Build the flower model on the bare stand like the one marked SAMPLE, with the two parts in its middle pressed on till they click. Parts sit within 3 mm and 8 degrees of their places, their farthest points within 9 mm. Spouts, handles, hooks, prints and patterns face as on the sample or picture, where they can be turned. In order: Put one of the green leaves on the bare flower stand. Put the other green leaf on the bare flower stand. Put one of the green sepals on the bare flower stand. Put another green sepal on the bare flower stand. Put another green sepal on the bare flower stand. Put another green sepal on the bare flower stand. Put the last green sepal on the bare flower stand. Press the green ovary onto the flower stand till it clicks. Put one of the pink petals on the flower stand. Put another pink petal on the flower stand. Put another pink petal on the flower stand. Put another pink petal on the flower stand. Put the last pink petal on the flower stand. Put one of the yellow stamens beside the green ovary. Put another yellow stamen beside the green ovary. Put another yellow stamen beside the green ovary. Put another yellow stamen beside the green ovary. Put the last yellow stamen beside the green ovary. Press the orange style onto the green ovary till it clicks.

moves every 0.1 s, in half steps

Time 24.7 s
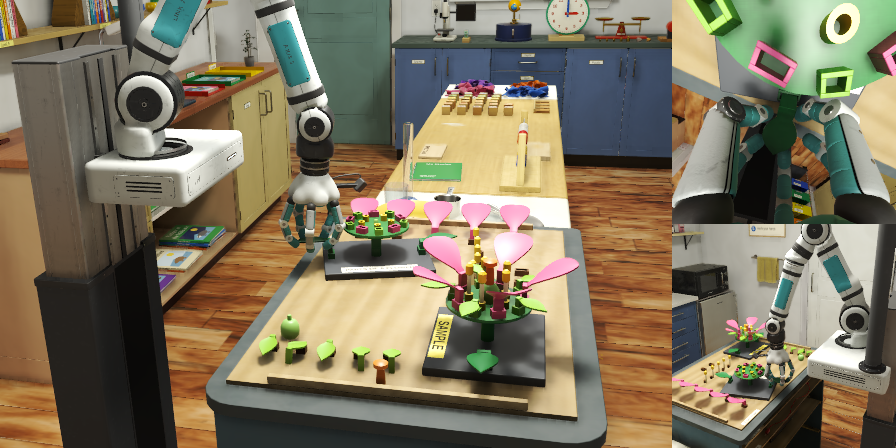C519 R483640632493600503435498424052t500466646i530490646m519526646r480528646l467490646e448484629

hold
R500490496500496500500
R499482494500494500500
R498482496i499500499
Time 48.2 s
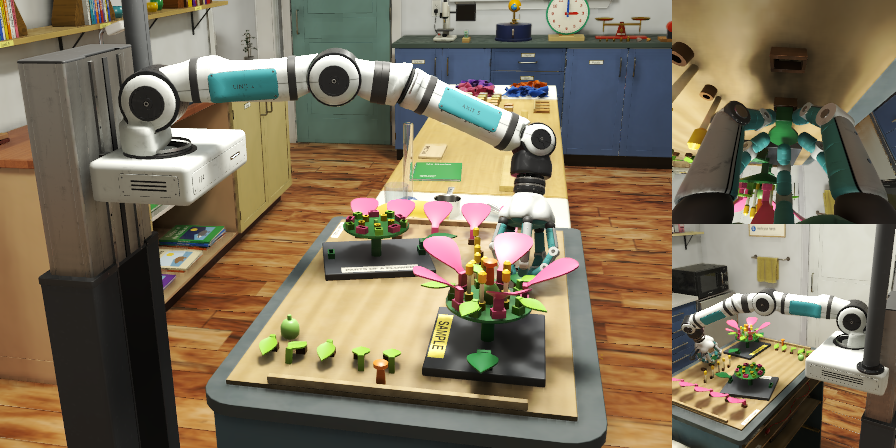C519 R584644592485588454544465417037t500472646i526492646m515521645r485521646l475492645e497554625

Rt500499500i501500500
Rm501501500r499501500l499500500
R498498498t500498500i501499500l498499500
R498496498t500498500i501499500m501502500r499502500
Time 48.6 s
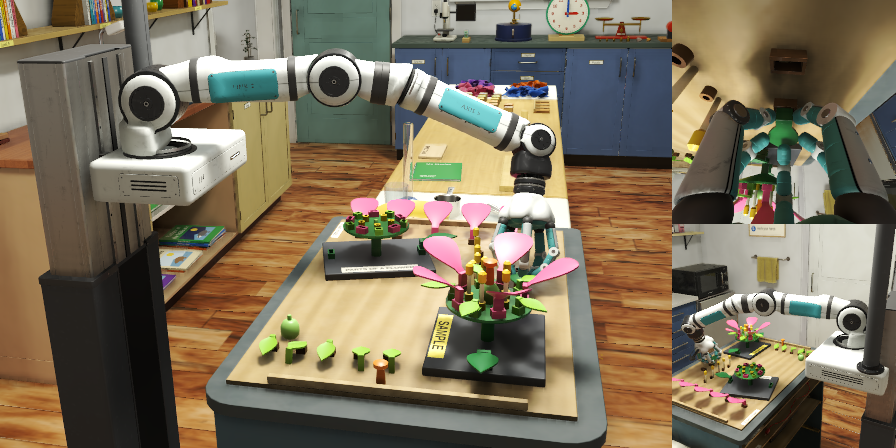C519 R584644592485588454544465417039t500471646i528492646m516522645r484522646l474491645e497554625

R498486498506496497500t500496500i503498500m502503500r498503500l496499500
R496476496512488495500t500492500i506497500m504506501r495506501l494498501
R493470495519480492500t500494500i506497500m504506501r495506501l493498501
R493472495525474491500m504505501r496505501
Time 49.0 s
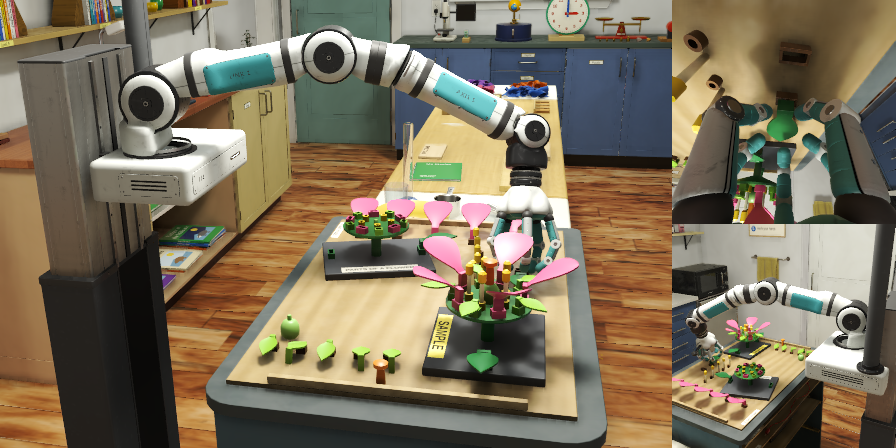C519 R584640592493593463552471419053t500464646i533489646m520527646r480527646l468489646e495543623

R495476490529472491500
R493484489529470493500
R492488483530470495500
R494490481532470497500l499500500
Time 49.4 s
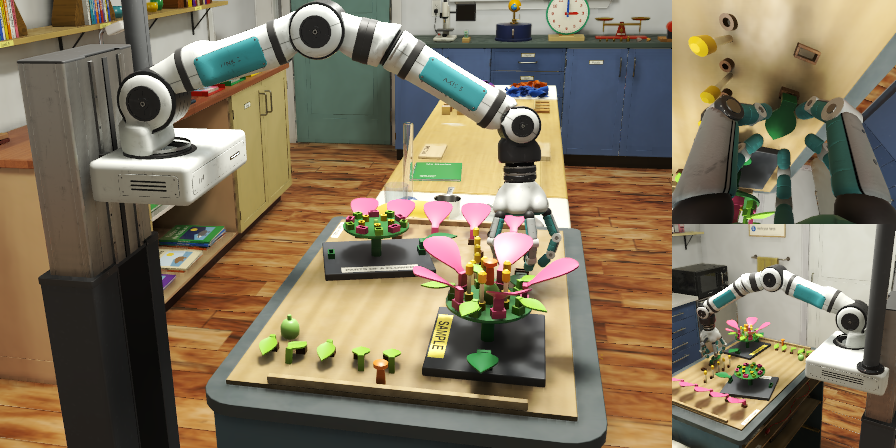C519 R583637590504599483568485428056t500464646i534489646m521529646r479529647l466489646e491531617

R494494479532470499500
R492498479530470499500
R492508481528472501500
R494518483526474503500
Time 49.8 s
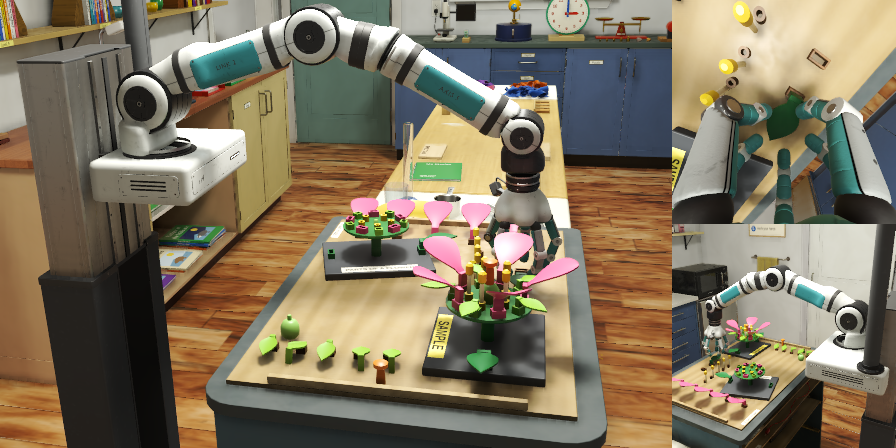C519 R583638587504600506582500442056t500464646i534489646m521529646r479529647l465489646e490532608

R495528490518482502500
R498530498
R496518500502498500500
hold
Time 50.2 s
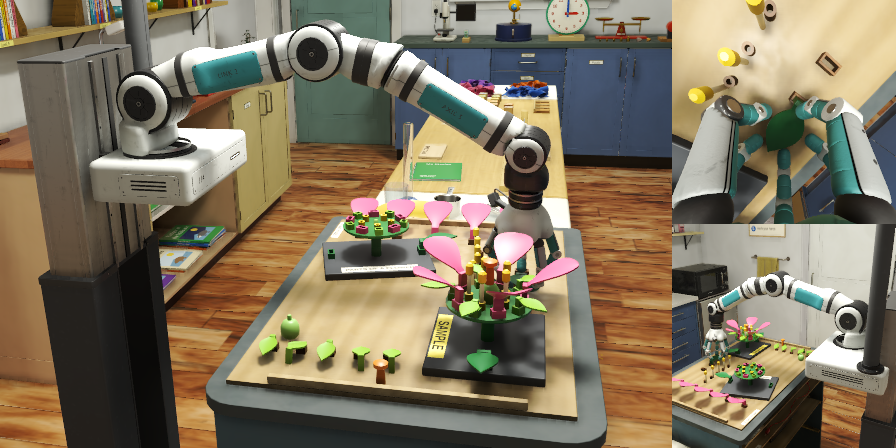C519 R582643586503599513585504448056t500464646i534489646m521529646r479529647l465489646e491539605

R498498498
hold
hold
R496500500t500501500i499501500m499499500r501499500l501500500
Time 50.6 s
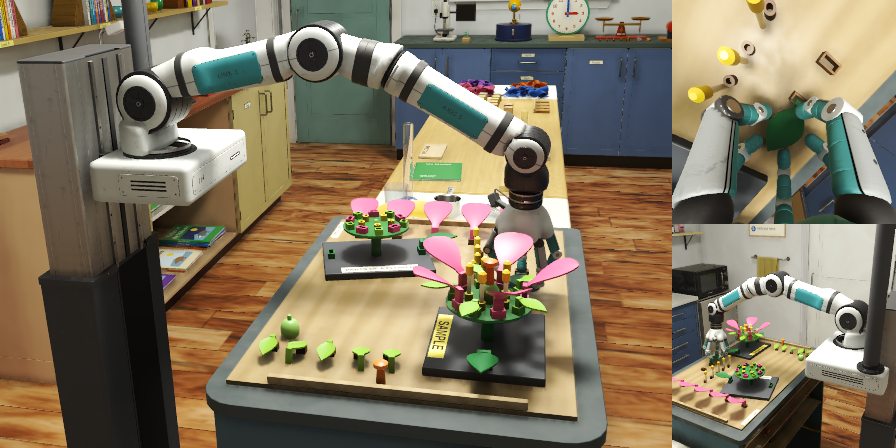C519 R582643586503599512585504447056t500464646i534489646m521529646r479529647l465489646e491539605

R496502502500502500500t500504500i496502500m497497500r503496500l504501500
Rt500508500l508502500
Rt500504500i496501500m497497500r503496500l504501500
R498498498t500504500i495501500m498496500r500499500l504501500
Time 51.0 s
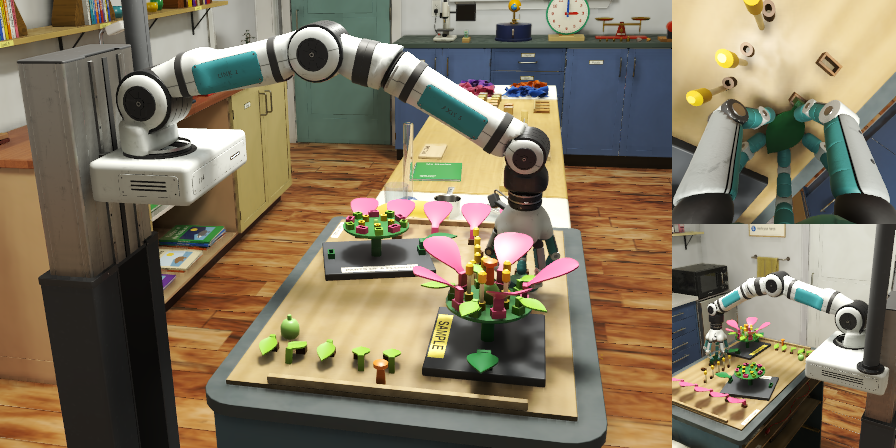C519 R582644587503599512585504447048t500469646i531490646m519526646r481526647l470490647e491539605

Rt500499500m498496500l499500500
R498494498i498500500m500499500r501499499l500501500
R498492498t500502499i498501499m498498499r504495498l504502498
R498488498r503496498
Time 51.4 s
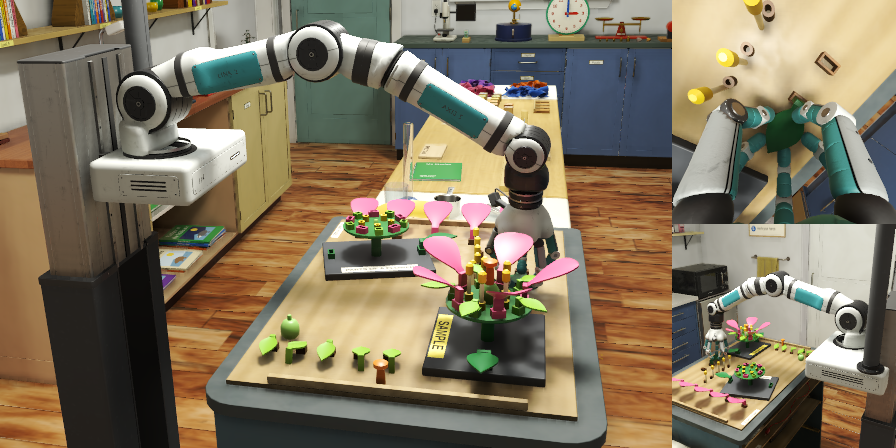C519 R583643586503599512585504447046t500469646i528491646m518525647r482525646l471490646e491539605

R496486498i498501499
Rr501497499
Rm498498499l502501500
hold
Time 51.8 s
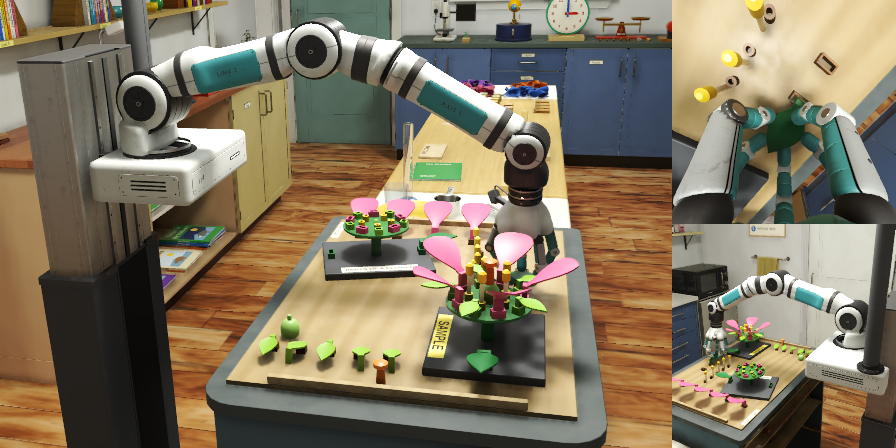C519 R582642586503599512585504447044t500470646i526492646m518524646r483524646l472490646e491538605

hold
R498492498l502502499
R498488498r501498500
R498484498
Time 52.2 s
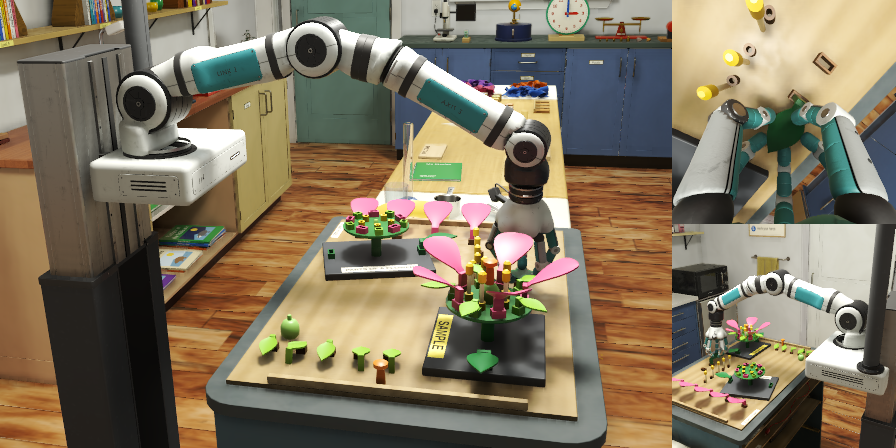C519 R582640586503599512585504447044t500470646i526492646m518524646r483524646l472490646e490538605

R496486498
hold
R498496500m499498499
hold
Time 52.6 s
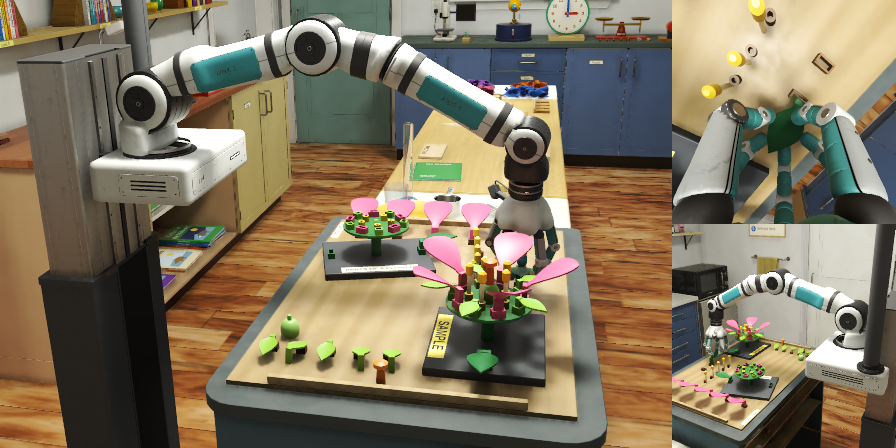C519 R582639586503599512585504447043t500470646i526492646m518523646r483524646l472490646e490537605

hold
R498494498
R498490498
R498488498m499499500
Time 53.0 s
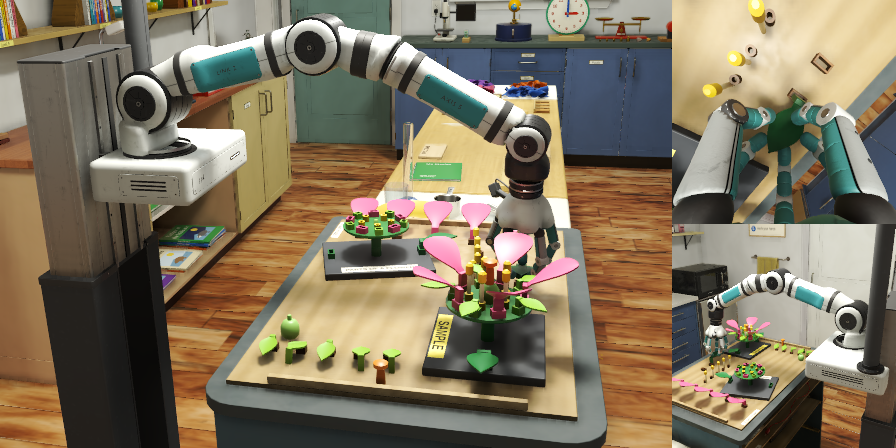C519 R582638586503599512585504447043t500470646i526492646m518523646r483524646l472491646e490536605

R496488500r500498499
hold
hold
Rr501498499
